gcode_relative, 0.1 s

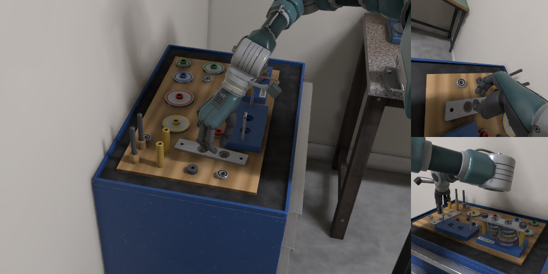R 472 20 59, -4 -5 -100, 65 76 -6, 15, tips 16 35 121, 23 65 124, 6 66 123, -10 40 65, -21 39 58. Base. Camera 334 950 831, 14 -77 -62, -98 -21 3

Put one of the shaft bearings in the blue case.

G91 G1 X-3.5 Y8.5 Z-1.2 A0.3 B-0.5 C-1.4 S35.8
